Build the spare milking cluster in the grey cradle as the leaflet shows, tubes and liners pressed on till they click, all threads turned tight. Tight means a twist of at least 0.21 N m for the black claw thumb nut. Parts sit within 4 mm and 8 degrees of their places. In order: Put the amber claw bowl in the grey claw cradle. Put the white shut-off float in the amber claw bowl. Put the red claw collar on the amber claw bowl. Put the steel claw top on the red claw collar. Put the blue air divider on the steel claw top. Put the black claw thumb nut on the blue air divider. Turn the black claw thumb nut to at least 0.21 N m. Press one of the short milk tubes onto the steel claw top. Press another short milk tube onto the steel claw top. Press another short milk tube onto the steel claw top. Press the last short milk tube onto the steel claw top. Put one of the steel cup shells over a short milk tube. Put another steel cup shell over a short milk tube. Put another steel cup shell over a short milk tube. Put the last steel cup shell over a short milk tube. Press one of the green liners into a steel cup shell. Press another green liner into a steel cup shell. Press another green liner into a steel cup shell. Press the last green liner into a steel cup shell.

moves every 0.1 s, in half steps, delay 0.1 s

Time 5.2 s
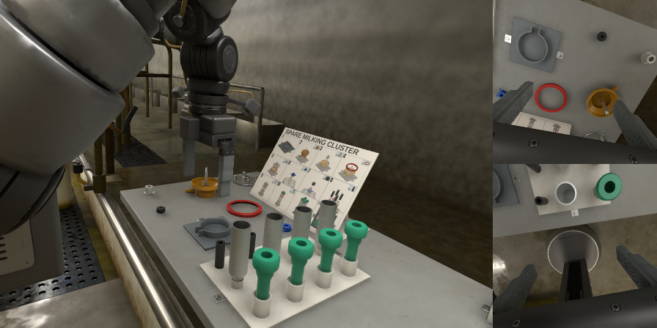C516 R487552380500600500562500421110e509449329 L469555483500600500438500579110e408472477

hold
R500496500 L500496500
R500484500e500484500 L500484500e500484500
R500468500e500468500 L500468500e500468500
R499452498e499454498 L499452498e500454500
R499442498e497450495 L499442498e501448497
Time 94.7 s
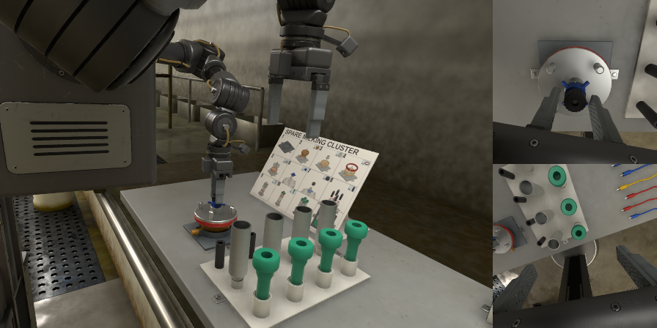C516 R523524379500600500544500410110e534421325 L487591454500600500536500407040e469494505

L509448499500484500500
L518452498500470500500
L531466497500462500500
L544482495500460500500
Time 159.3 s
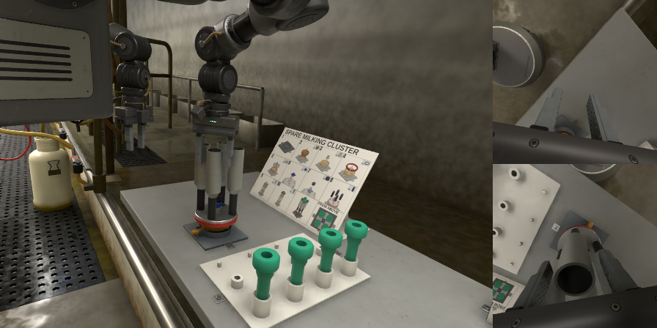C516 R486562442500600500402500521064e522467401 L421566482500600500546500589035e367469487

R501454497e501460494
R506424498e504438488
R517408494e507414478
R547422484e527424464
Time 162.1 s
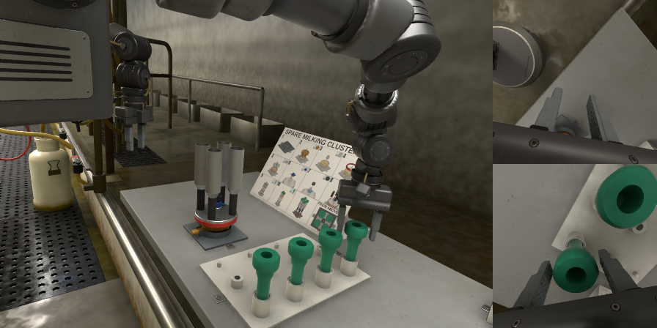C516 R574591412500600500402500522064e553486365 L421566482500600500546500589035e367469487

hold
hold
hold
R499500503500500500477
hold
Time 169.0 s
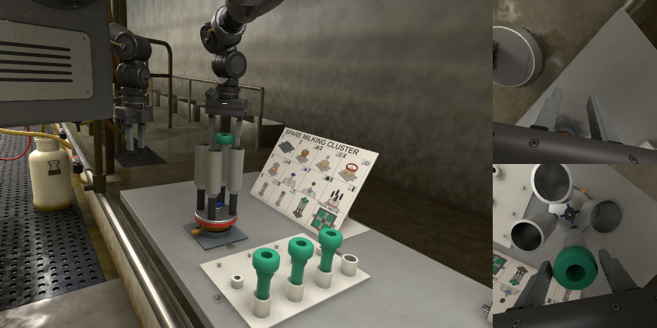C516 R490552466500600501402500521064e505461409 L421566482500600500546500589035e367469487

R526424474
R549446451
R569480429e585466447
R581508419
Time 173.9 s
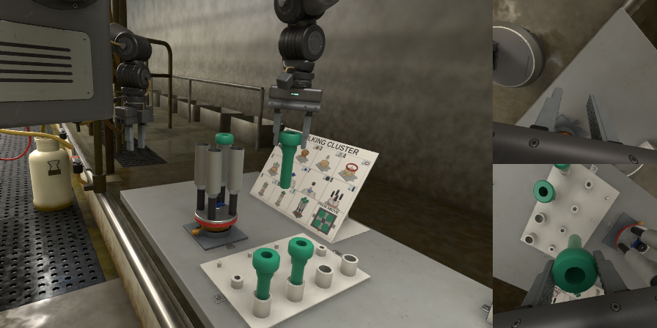C516 R528539419500600500402500521050e549448367 L421566482500600500546500589035e367469487

R422438556e438450555
R420446557e428448558
R417454559e425456558
R412462562
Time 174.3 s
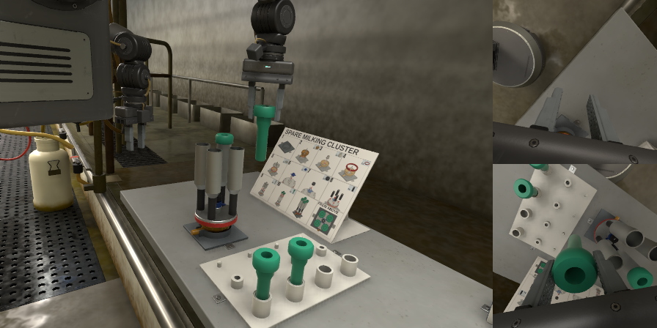C516 R513527430500600500402500521050e537437378 L421566482500600500546500589035e367469487

R410470563500500500500
R408476564
R408484564
R406490565
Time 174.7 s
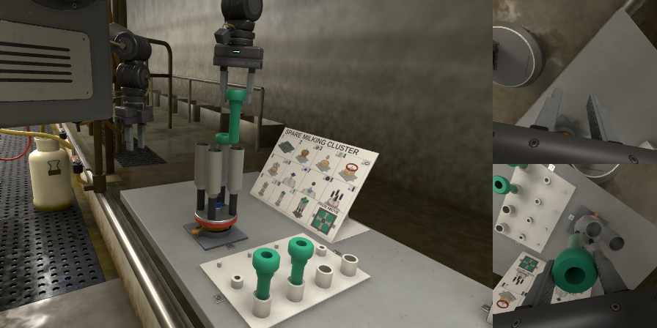C516 R495520443500600499402500521050e522433390 L421566482500600500546500589035e367469487

R412498559
R434516545
R459534529
R484530513
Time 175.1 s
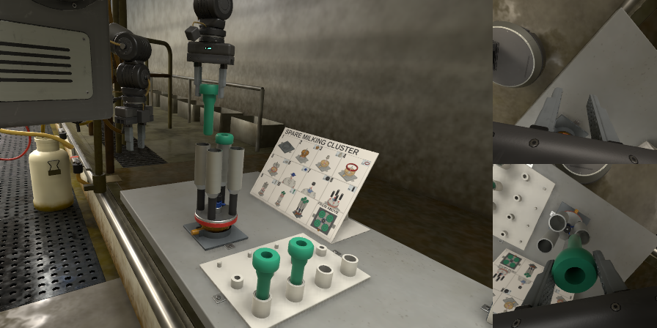C516 R478520454500600499402500521050e505435401 L420566482500600500546500589035e367469487

hold
hold
hold
hold
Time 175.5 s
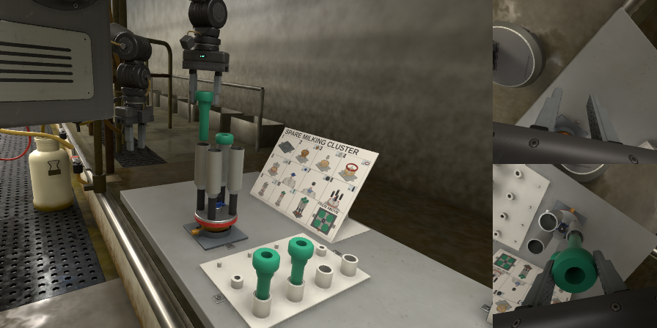C516 R476524456500600500402500521050e503438403 L421566482500600500546500589035e367469487

R497506499
R499516498
R501526497
R502534499
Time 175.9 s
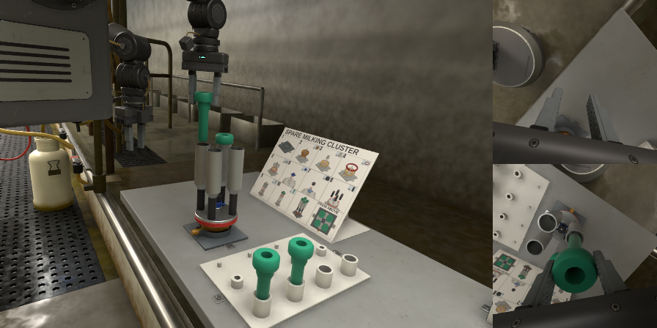C516 R476525456500600499402500521050e504439403 L420566482500600500546500589035e367469487

R500548500
R500564500
R500576500
R500578500
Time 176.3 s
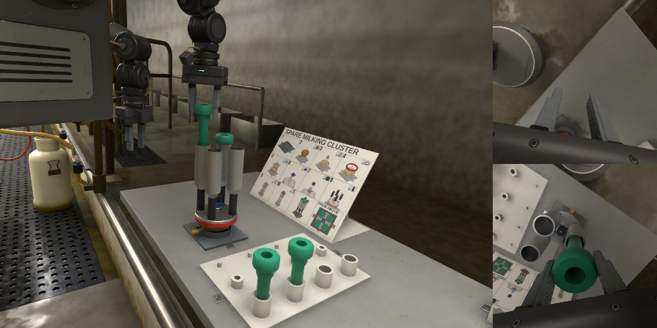C516 R476534456500600499402500521050e504445405 L421566482500600500546500589035e367469487

R500574500e502544511
R499566498503500501500e499538510
R499552498
R499542498
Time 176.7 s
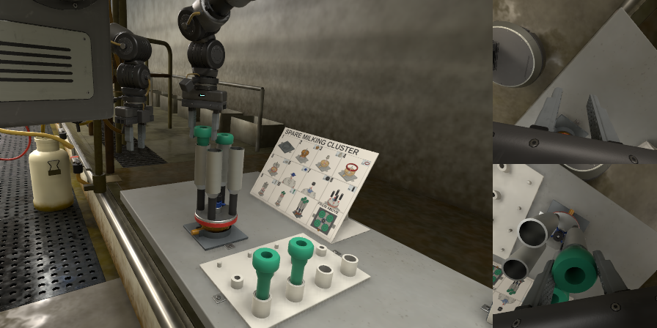C516 R476551456500600500402500521050e505456408 L421566482500600500546500589035e367469487

R500534500
R500532500
R501532497
R501530497
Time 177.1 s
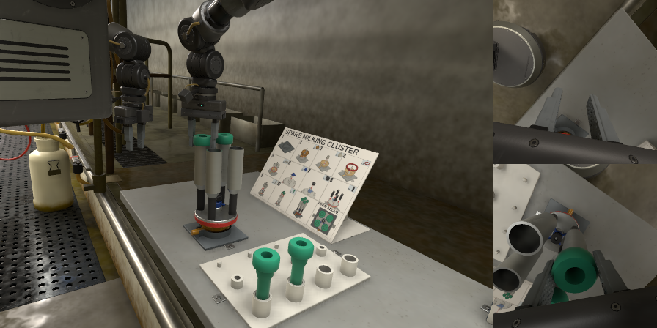C516 R476554456500600501402500521051e505458408 L420565482500600500546500589035e367469487

R503518498
R504506500
R503502498
hold
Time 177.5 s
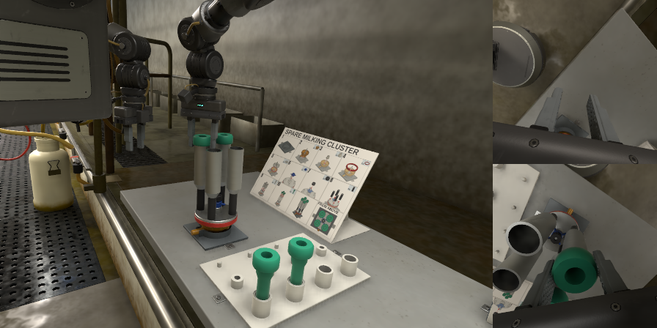C516 R476554456500600501402500521050e505458408 L420566482500600500546500589035e367469487

hold
hold
hold
R500502500497500499514
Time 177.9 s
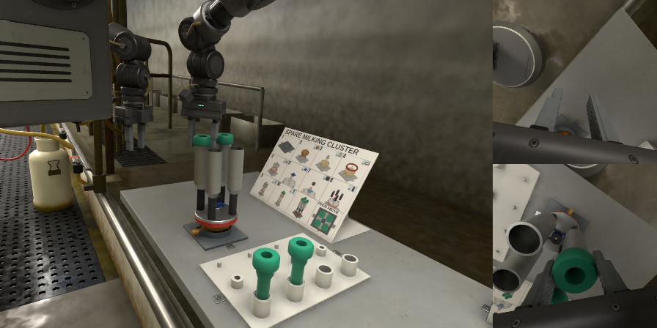C516 R476554456500600501402500521050e506458408 L420566482500600500546500589035e367469487

hold
R499498498
R499492498
R499474498
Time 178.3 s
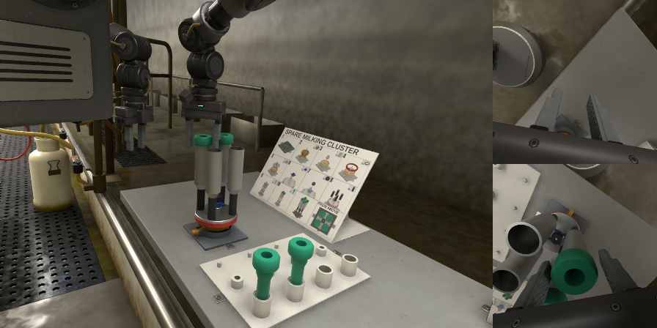C516 R476554456500600500402500521064e505458408 L421566482500600500546500589035e367469487

R503456498
R513432487
R525424472
R546446449
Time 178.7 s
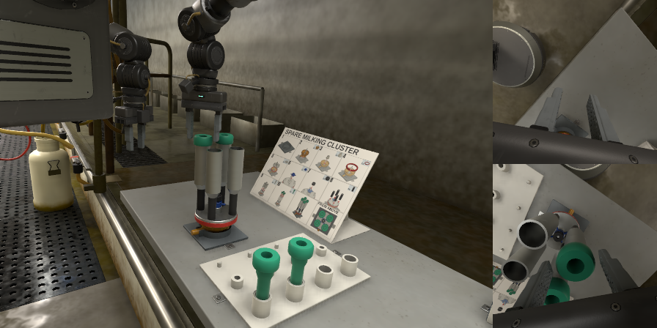C516 R477544455500600500402500521064e508449405 L420566482500600500546500589035e367469487

R565482427
R576508415
R578520414e590500440
R574526416e581502438
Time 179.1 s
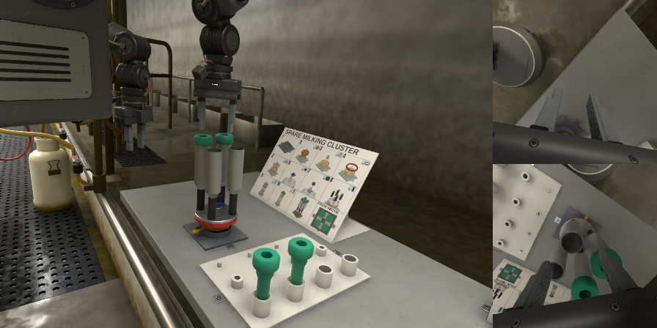C516 R488540443500600501402500521064e521447397 L420566482500600500546500589035e367469487

R573528417
R571532418
R569536419
R571542418
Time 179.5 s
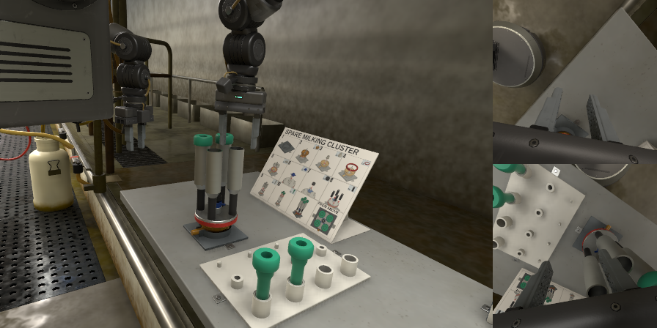C516 R502546426500600501402500521064e537448384 L420566482500600500546500589035e367469487

R572546420
R570550424e555530431
R565554424e547530434
R563556428e547538429
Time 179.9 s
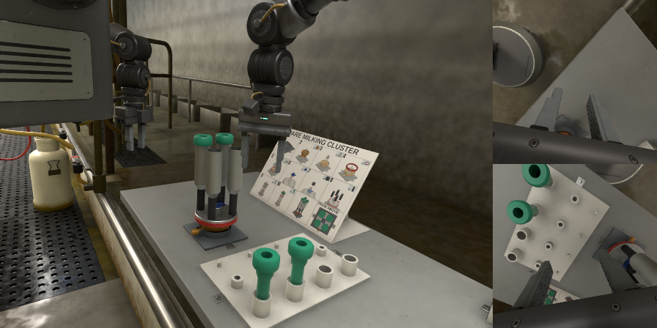C516 R516555411500600500402500521064e549454370 L421566482500600500546500589035e367469487

R563558428e547560422
R563562428e546564416
R562564431e534562423
R551572443e525566436
